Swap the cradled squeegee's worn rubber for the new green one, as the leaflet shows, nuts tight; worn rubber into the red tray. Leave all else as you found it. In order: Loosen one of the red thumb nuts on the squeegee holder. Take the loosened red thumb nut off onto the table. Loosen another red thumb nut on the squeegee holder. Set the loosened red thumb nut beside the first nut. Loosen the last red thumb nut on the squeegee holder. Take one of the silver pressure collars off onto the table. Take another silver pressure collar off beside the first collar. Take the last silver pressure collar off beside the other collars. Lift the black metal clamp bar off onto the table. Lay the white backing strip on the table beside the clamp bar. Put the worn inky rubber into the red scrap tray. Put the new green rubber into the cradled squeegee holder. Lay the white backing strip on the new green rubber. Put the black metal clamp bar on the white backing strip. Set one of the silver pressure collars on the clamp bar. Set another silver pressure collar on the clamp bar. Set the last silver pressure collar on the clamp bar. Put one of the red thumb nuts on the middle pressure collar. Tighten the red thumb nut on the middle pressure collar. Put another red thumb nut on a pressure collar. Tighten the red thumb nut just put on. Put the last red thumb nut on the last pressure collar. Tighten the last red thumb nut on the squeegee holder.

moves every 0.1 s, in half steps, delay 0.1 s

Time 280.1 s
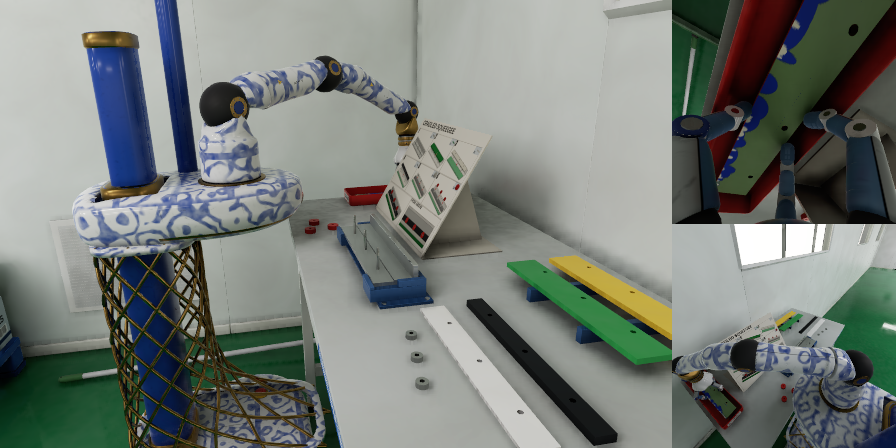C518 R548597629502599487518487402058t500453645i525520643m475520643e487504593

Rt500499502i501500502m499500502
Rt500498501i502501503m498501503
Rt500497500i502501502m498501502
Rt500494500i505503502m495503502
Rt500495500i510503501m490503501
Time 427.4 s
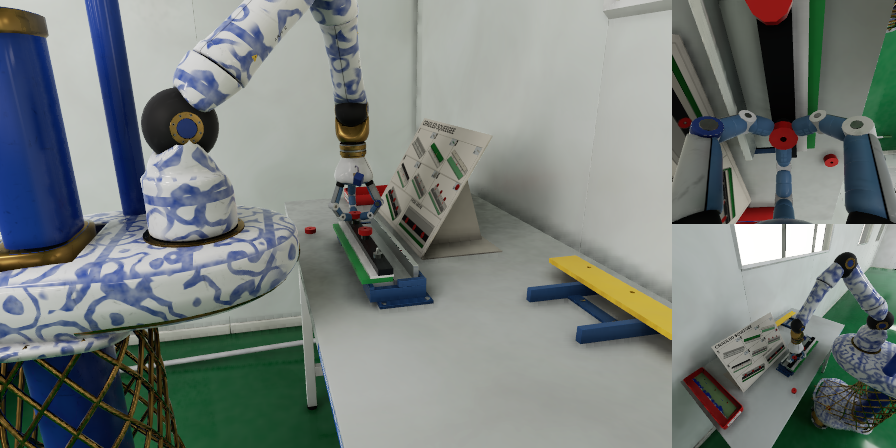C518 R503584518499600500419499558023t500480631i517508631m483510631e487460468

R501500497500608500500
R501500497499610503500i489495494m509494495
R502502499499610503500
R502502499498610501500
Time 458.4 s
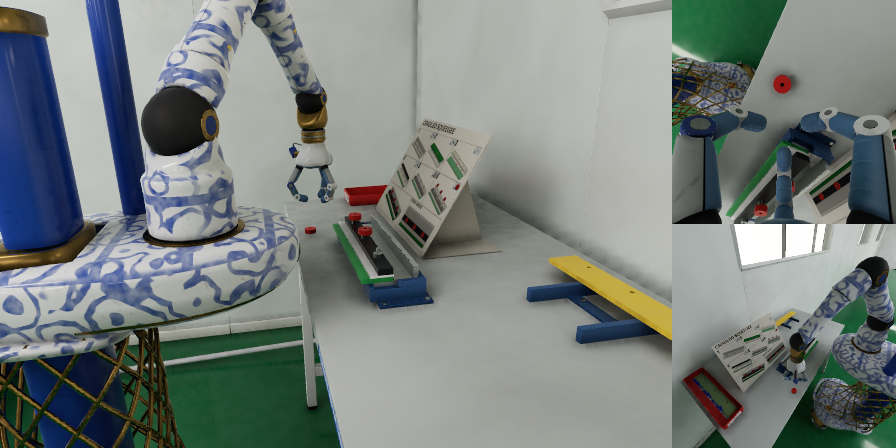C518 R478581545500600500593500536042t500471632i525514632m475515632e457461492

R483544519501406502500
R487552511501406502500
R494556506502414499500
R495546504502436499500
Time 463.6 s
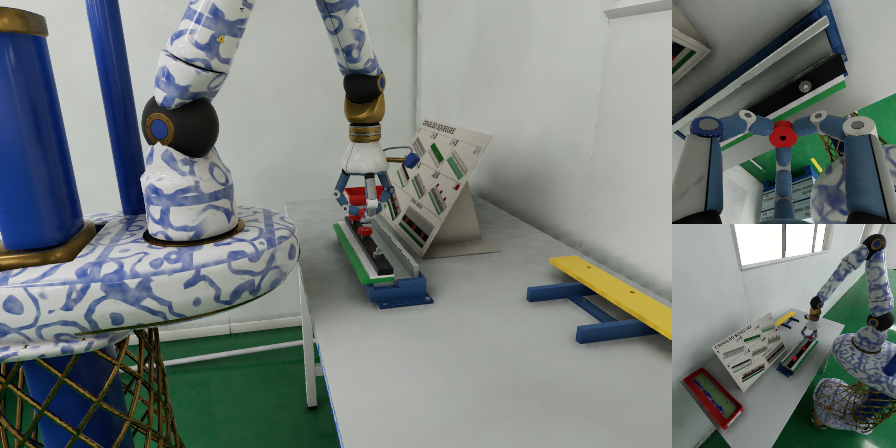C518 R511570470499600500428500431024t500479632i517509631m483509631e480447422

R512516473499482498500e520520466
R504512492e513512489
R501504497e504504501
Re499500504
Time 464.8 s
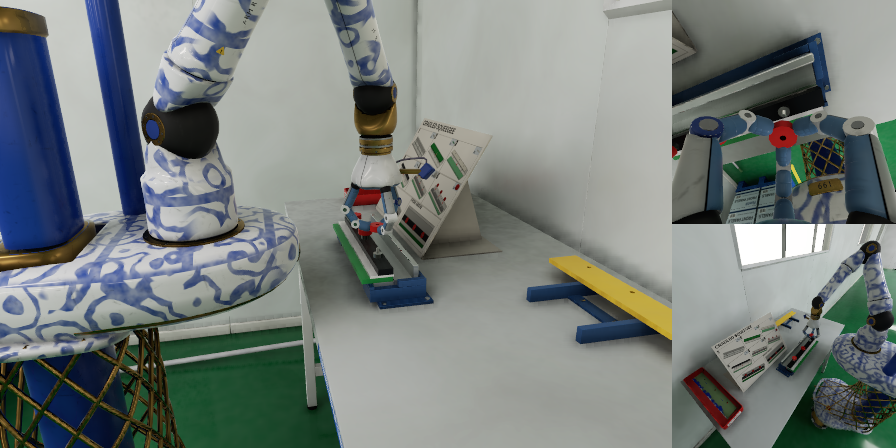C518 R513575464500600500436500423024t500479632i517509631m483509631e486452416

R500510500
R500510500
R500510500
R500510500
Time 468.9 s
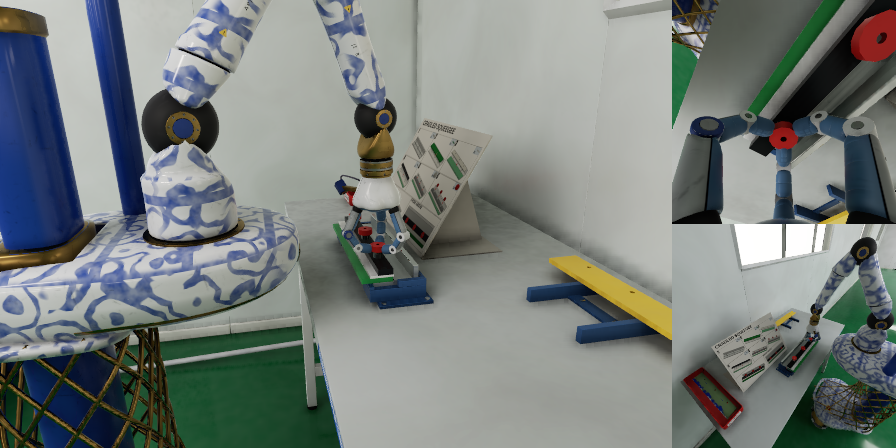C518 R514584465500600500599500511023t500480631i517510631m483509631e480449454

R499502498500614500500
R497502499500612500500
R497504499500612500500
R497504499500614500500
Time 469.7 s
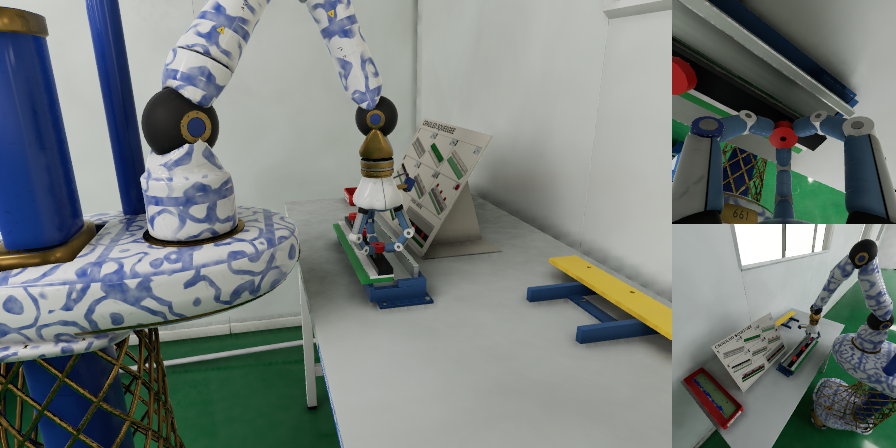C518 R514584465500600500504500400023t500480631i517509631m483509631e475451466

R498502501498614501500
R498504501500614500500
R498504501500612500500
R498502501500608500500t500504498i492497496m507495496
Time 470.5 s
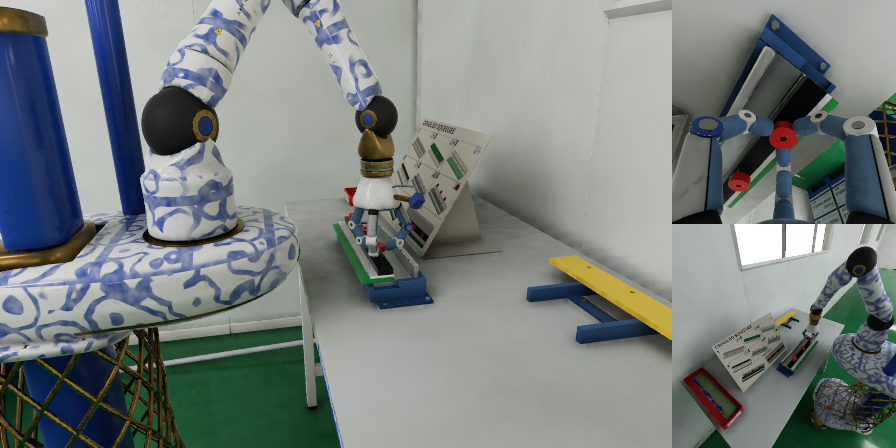C518 R513584465500600501402500481026t500479631i518509631m482511631e470455479

R500502500500504500500t500497500i501502500m498500500
Rt500497500i502502500m497501500
hold
R500500500500496500500i502501500
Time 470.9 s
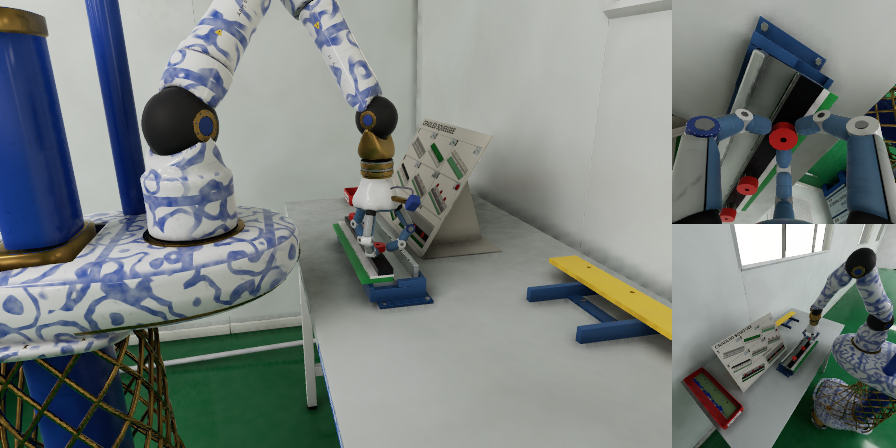C518 R514585465500600501401500484031t500475631i520511632m480511632e470455479

R500500500500472500500t500499501i502501501
R500500500500444500500m499501501
R500500500500414500500
R499498498500392500500m499501501
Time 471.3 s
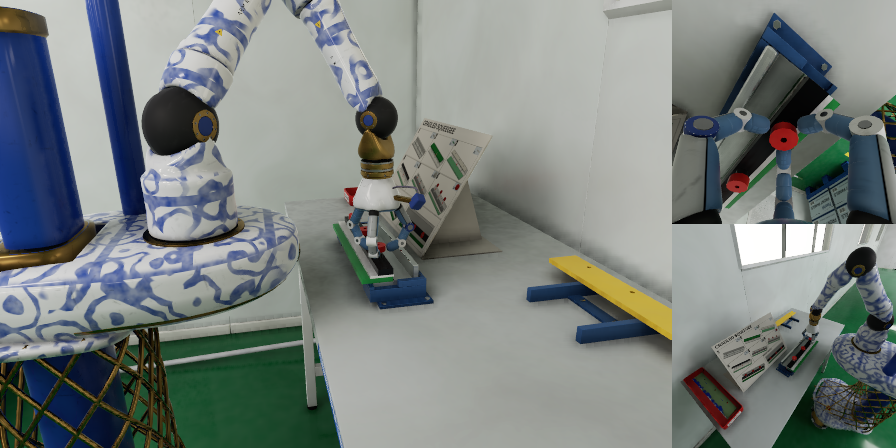C518 R514585465500600501410500457034t500474632i522512632m478512632e472454476

R499498498500382500500
R499498498500380500500
R500500500500378500500
R500500500501378502500
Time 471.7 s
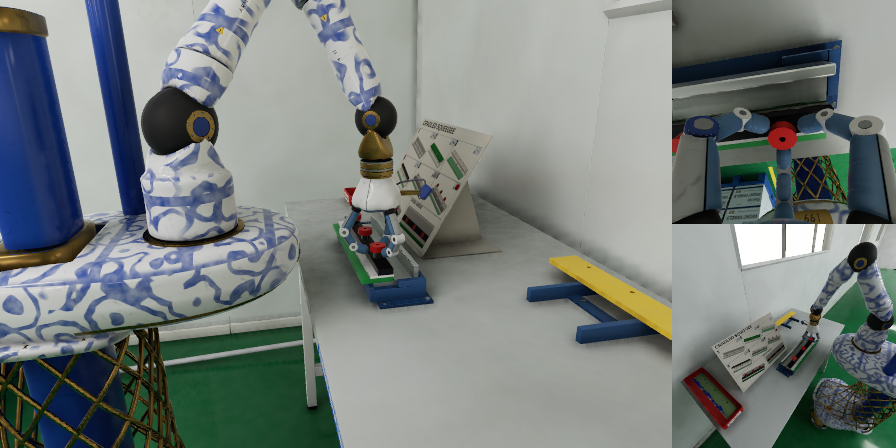C518 R513585464500600500474500403035t500474632i522512632m478513633e475451467

R500498500501380502500
R502498499500380500500i501501500
R502498499500380500500
R500498500501380502500
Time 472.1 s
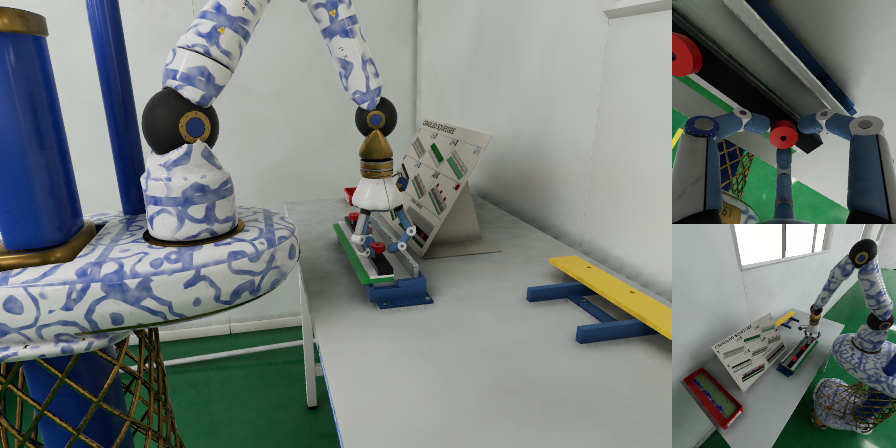C518 R514584464500600500559500419035t500474632i522513633m478513633e477449460

R500500500501380502500
R500500500500380500500
R500498500500380500500
R499498498501380502500
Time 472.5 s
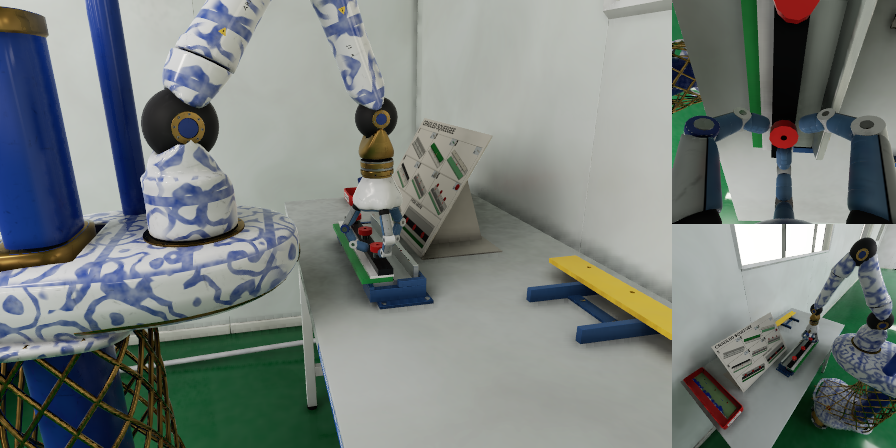C518 R514584464500600500600500495036t500474632i523513633m478513633e480449453

R499498498501380502500
R500500500500380500500
R500500500500380500500
R500500500500380500500
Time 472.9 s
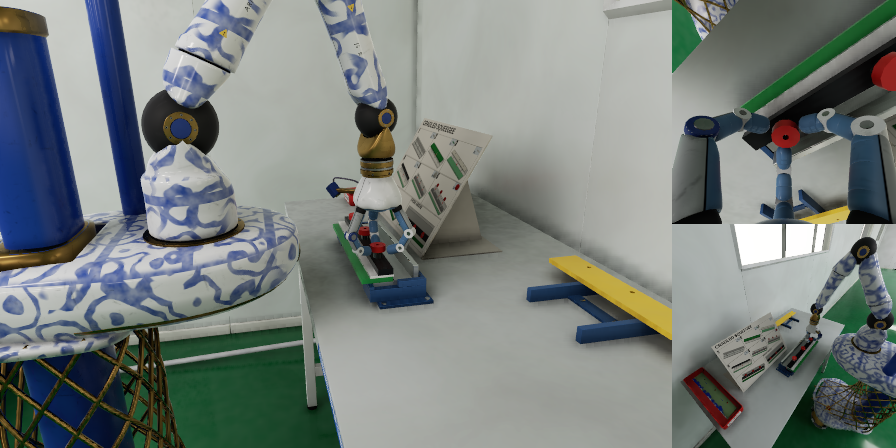C518 R513584464500600500567500574036t500474632i523513633m478513633e482449446

R500498500500380500500
R500498500500380500500
R500500500500380500500
R500500500500382500500
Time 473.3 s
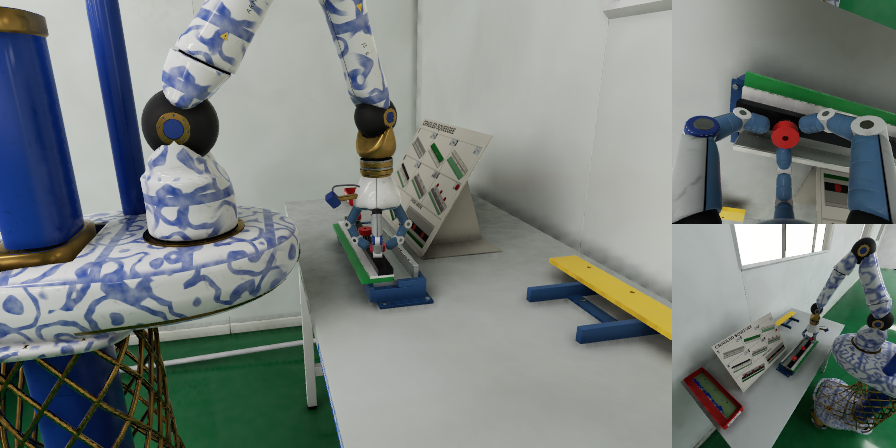C518 R514584464501600500484500599036t500474632i523513633m478513633e485449439

R500500500500382500500
R500498500500380500500
R500500500500380500500e512510468
R500500500500380500500
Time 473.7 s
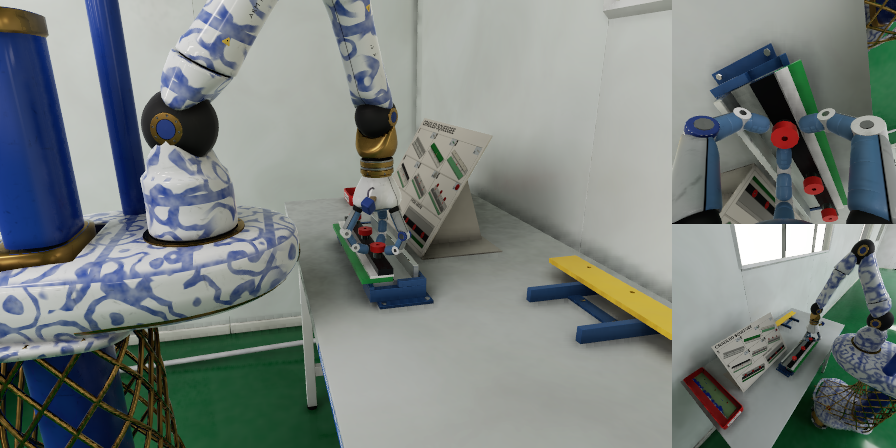C518 R514584464500600500414500551036t500474632i523513633m478513633e488451432

R500500500500380500500
R500500500500380500500t500503500i498498500m502499500
R500500500500380500500t500505500i496497500m504497500
R498500501500384500500m504497500
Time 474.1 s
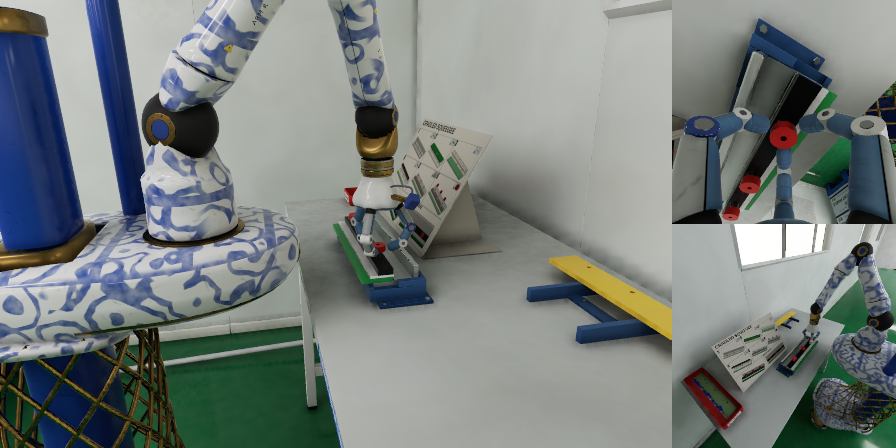C518 R514584464500600499406500465033t500476632i522513633m479512633e491454424

R500498500502402499500t500503500i496498500m504498500
R500498500502426499500t500503500i496498500m500501500
R500500500500458500500t500498500i496498500
Rt500500499i498499498m503498498
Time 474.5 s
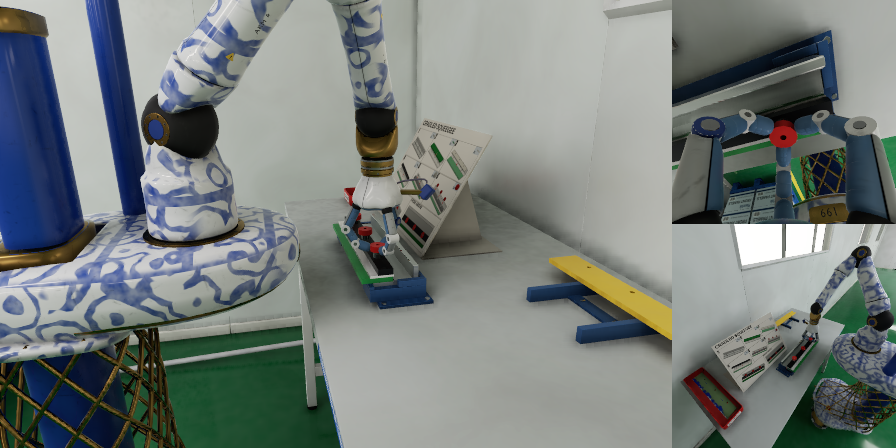C518 R514584464500600500446500416026t500479633i518511633m481511633e493457418

Rt500504498i495496496m508495496
Rt500505497i493496495m509495495
hold
hold
R500498500500514500500t500504498
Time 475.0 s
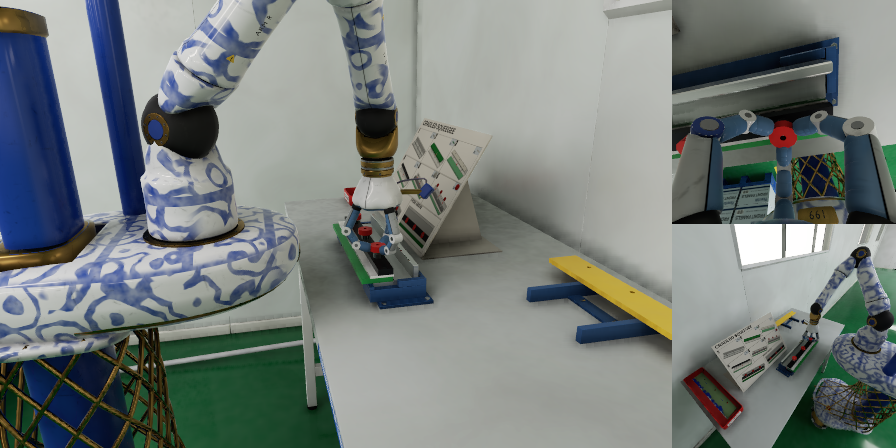C518 R514584464500600499449499414024t500479632i517510632m483510632e493457418

R500498500500538500500
R500500500500564500500i492496496m508495496
R500500500500590500500t500505497i492496495m508495495
R500498500500606500500i491496495m509494495
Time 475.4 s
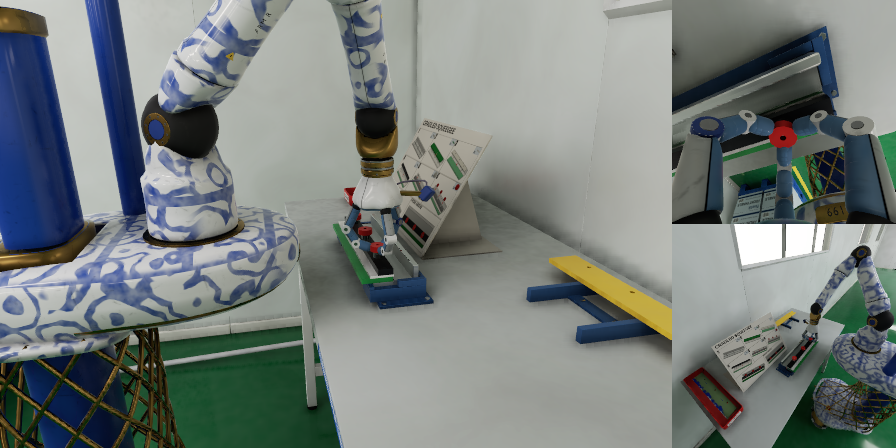C518 R514584464500600500423500436024t500479632i517509632m483510632e491455422

R500498500500612500500t500506497i490496494m510493494
R500500500500612500500
R502500499500610500500
R502498499501610502500
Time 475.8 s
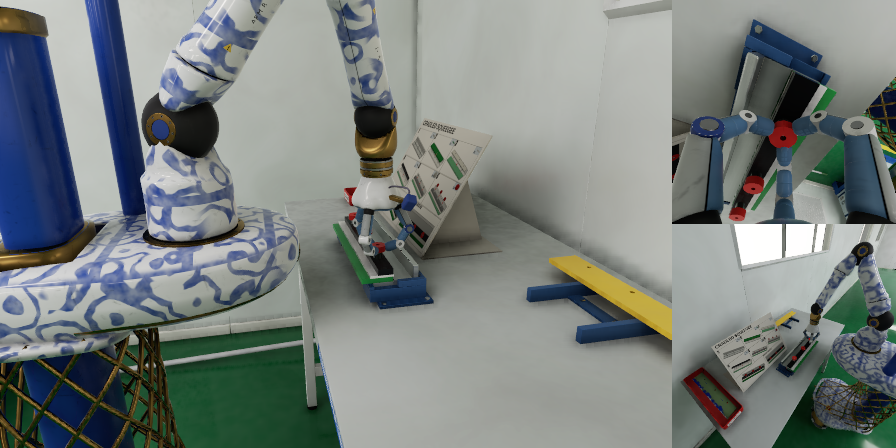C518 R513584464500600500401500513023t500480632i517509632m483510632e488452430

R502498499501612502500
R501500497500612500500
R499500498498610501500
R499500498498610501500
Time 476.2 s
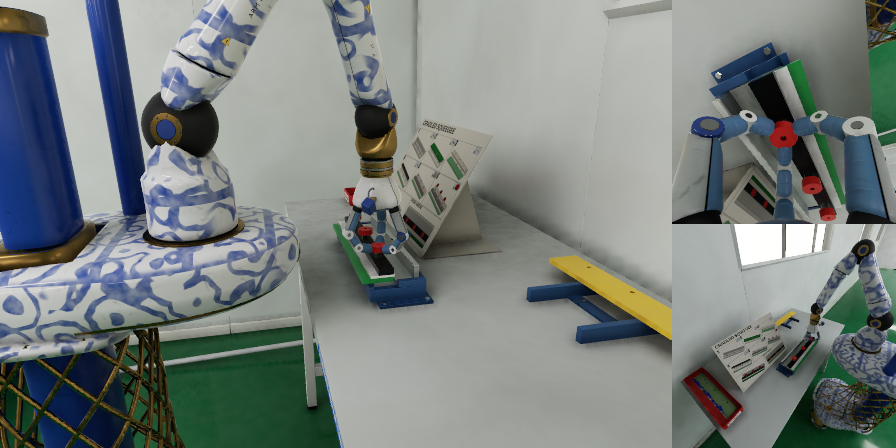C518 R514584464501600500441500581023t500480632i517510632m483510632e485450437

R499500498500612500500
R499500498500612500500
R501500496500610500500
R501500496500610500500
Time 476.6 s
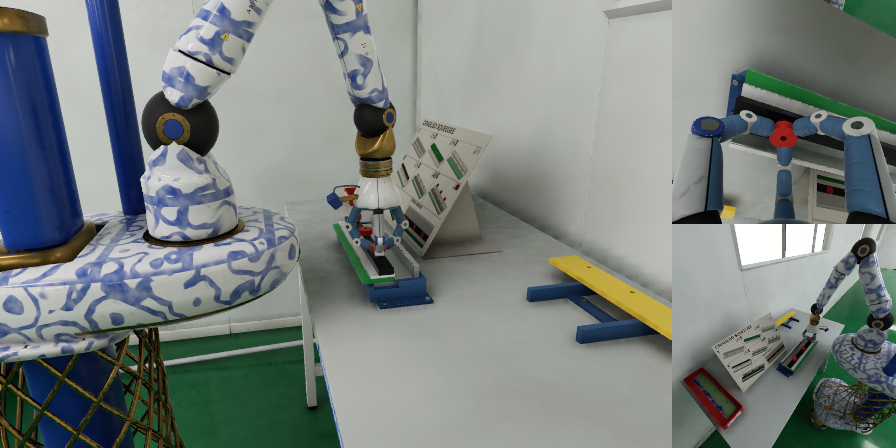C518 R514584464501600500519500598023t500480632i517510632m483511632e483449444

R499500498500612500500
R499498498500612500500
R499498498500610500500
R499500498500610500500
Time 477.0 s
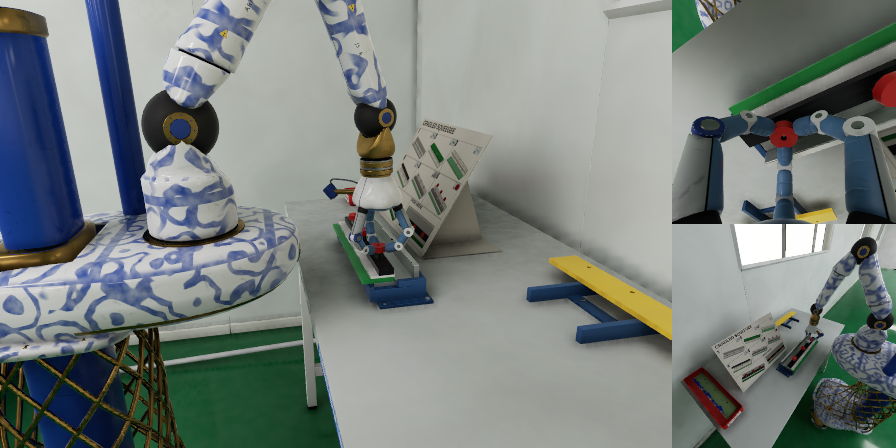C518 R514584464501600499585500553023t500480632i517509632m483511632e481448451

R499500496500612500500
R497498499500612500500
R497498499500610500500
R497498497500610500500
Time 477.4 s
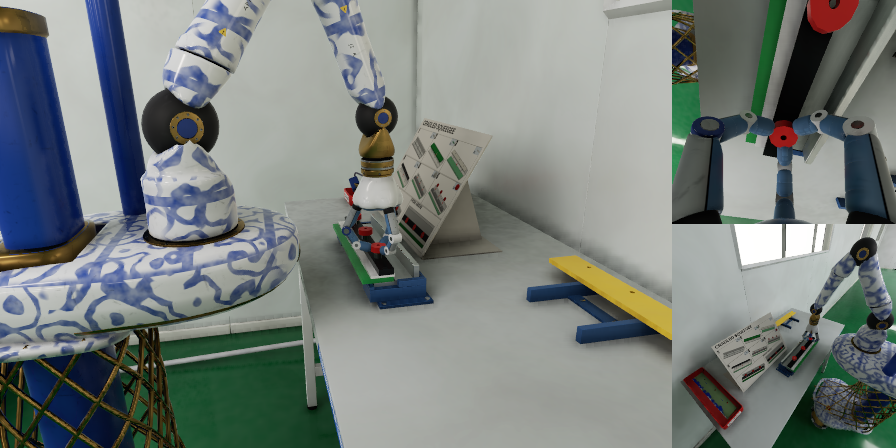C518 R514584464500600499597500474023t500480632i517509632m484511632e478449457

R497500499499610498500i489497494m509492493
R497500499497612499500
R497500499498612501500
R497500499500610500500
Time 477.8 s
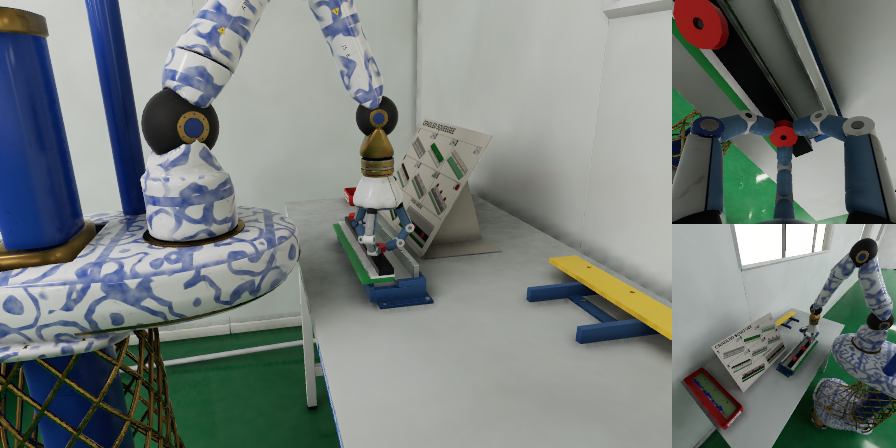C518 R514584465499600499547500412024t500480632i517510632m483510632e476450463

R497498499499610498500
R497500499499610498500
R497500499499610498500
R497498499499610498500
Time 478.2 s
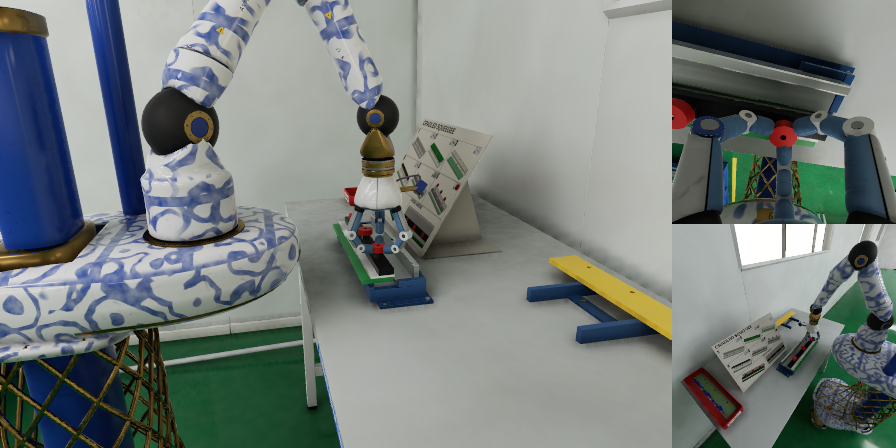C518 R514584465499600500469500405024t500479632i517510632m483510632e473451470

R497498499500612500500
R497500499500612500500
R499500498499610498500
R499498498499598498500t500503498i495498498m505497497
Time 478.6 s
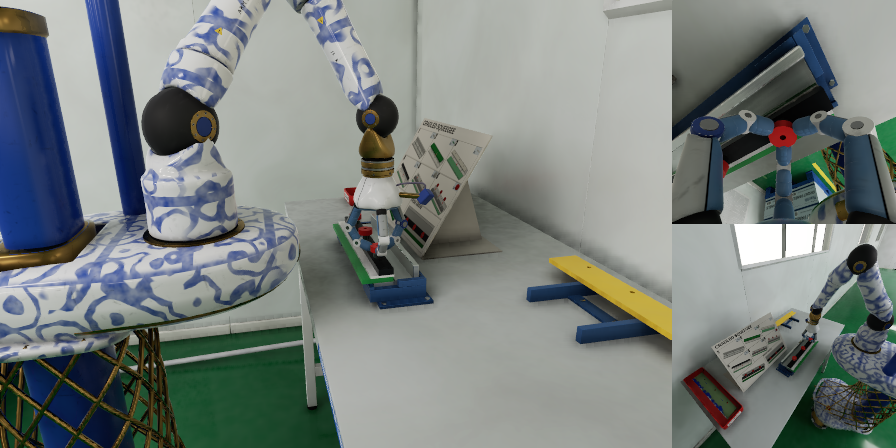C518 R514584465500600501409500458024t500479632i516510632m483509632e470454477

R500498500499580498500t500501500i501500500m501500500
R500498500500554500500t500499500m500501500
R500500500500524500500t500498500i501501500m499500500
Rt500497499i501501499m498500499
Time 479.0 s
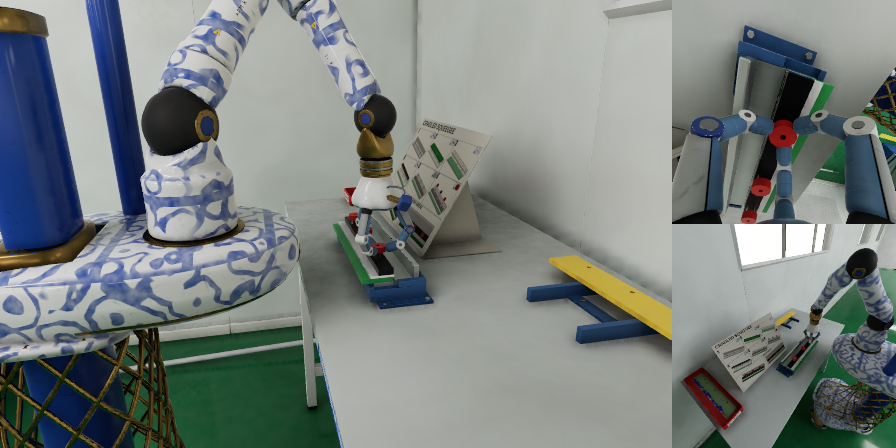C518 R514584465501600501400501508026t500478632i518510633m482511633e468456481

Rt500497500i502502500
Rt500497500i503502500m496501500
Rm497501500
Ri502501500m498502500
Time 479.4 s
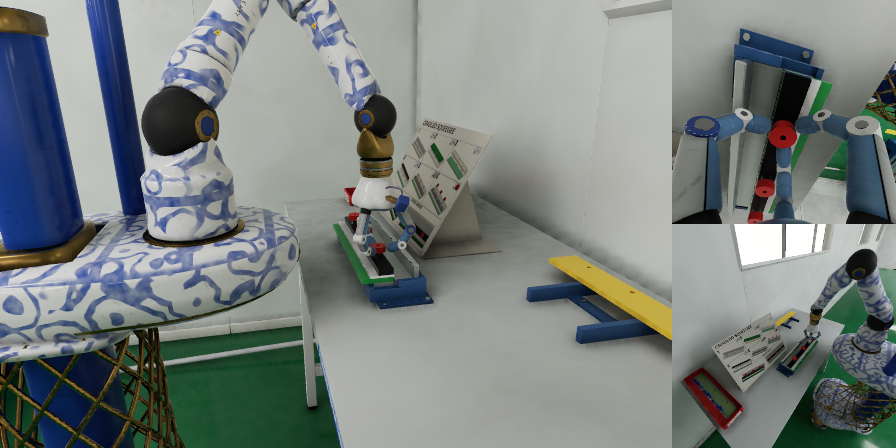C518 R514584465501600501400501508033t500475632i521512632m479512633e469456481

R500498500500486500500m499501500
R499498498498462501500i501501500
R499500498498430501500
R502500499500404500500
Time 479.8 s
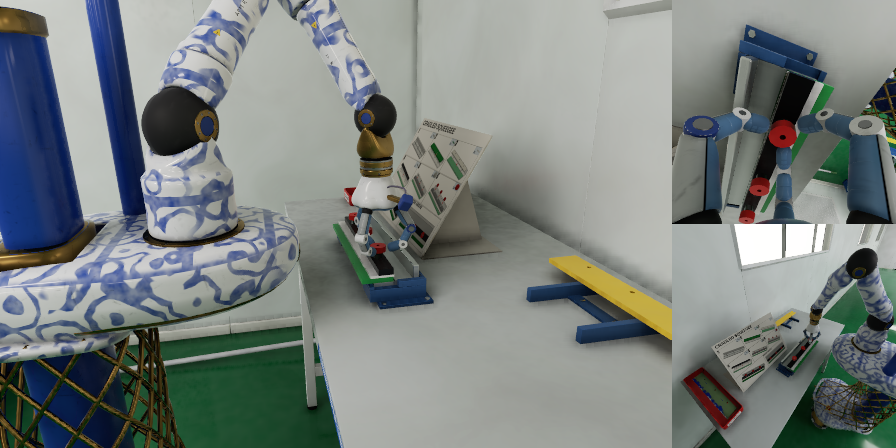C518 R513584464500600500401500489035t500474632i522513632m478513633e469455479

R502500499501390502500
R500500500500384500500
R500500500500382500500
R499498498500384500500
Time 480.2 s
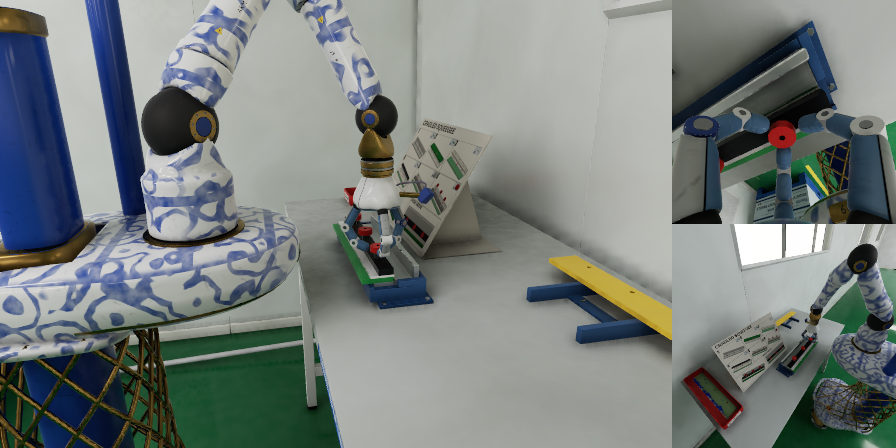C518 R513584464500600500439501420036t500474632i522513632m478513633e473452470

R500498500501384502500
R500500500501384502500
R500500500500384500500
R500500500500384500500
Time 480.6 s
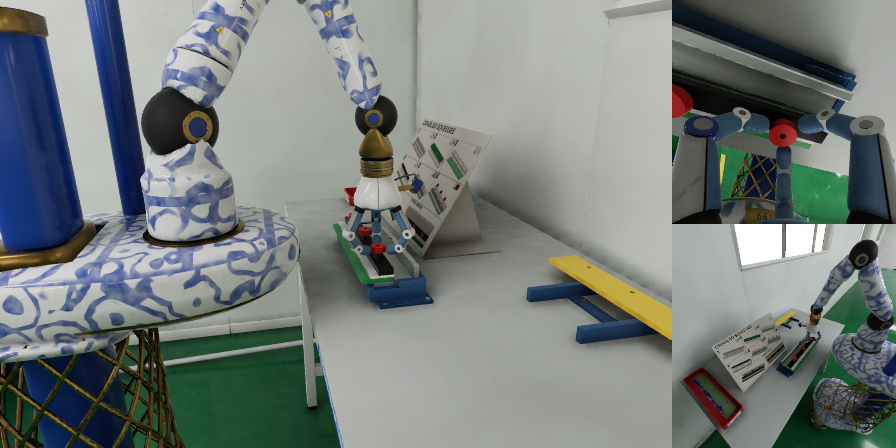C518 R513584464500600500521500402036t500474632i522513632m478513633e476450463

R500500500500384500500
R502500499501384502500
R500500500501384502500
R500498500500384500500
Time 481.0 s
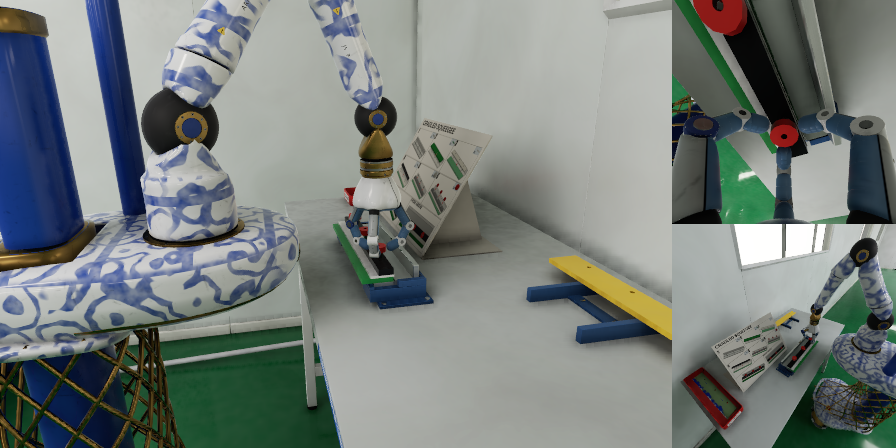C518 R514584464500600500588500452036t500474632i522513632m478513633e479449456

R500498500500384500500
R500500500501384502500
R500500500501384502500
R499500498500384500500
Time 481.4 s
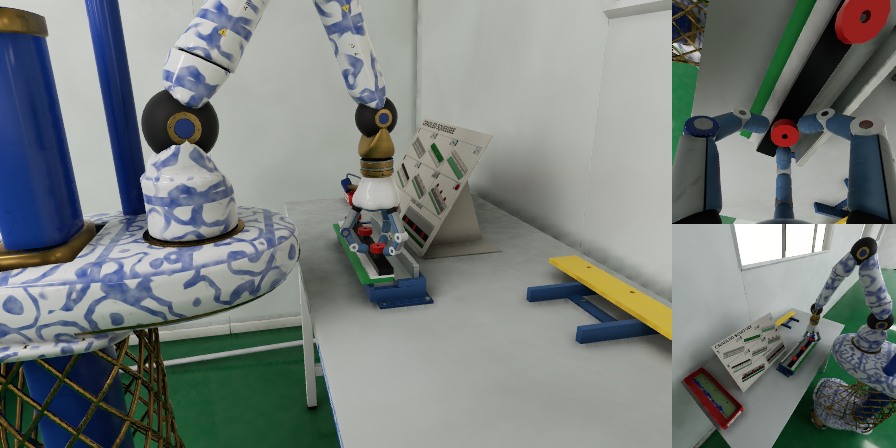C518 R514584464500600500594500535036t500474632i522513632m478513633e481449450

R499500498500384500500
R500500500500384500500
R500500500500384500500
R500500500500384500500
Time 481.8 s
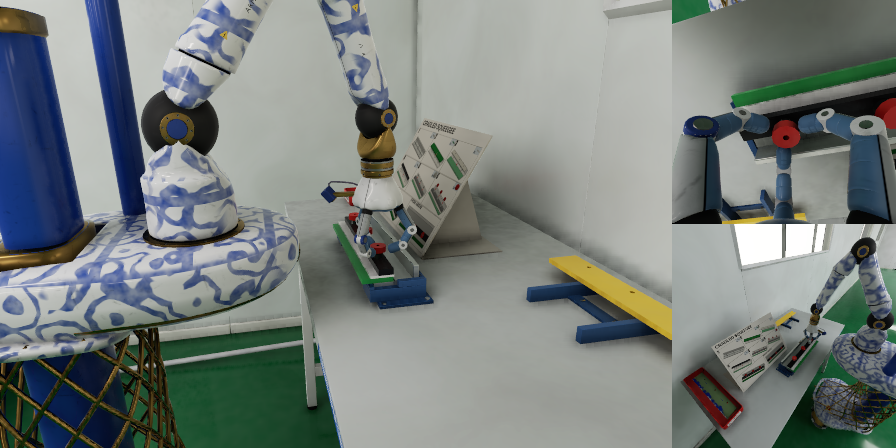C518 R514584464500600500534500594036t500474632i522513632m478513633e483449443

R500500500501384502500
R500500500501384502500
R500500500500384500500
R499500503500384500500
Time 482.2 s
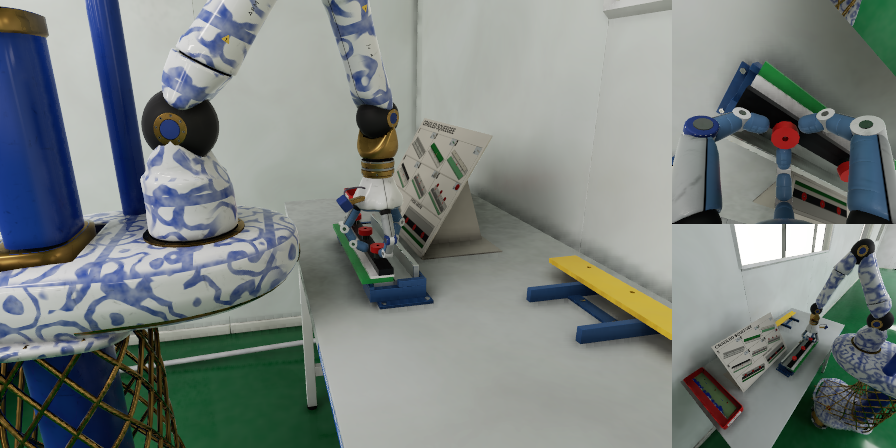C518 R514584463499600500451500587036t500474632i522513632m478513633e486450436

R498500501500384500500
R500500500502384499500e510508469
R500498500502384499500
R500500500502384499500
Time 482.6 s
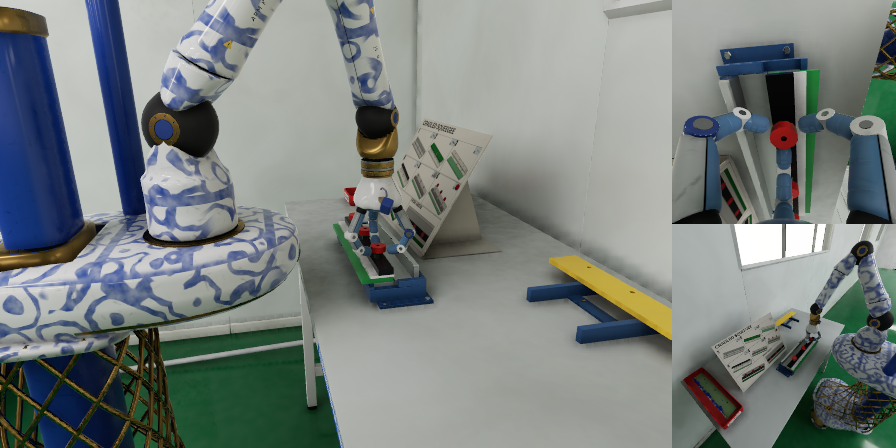C518 R514584464500600499402500520036t500474632i522513632m478513633e489452429

R500500500500384500500t500505500i496498500m504498500
R500500500500384500500
R500498500502396499500t500504500i496497500m504498500
R500500500502416499500t500503501i496497500m504497500
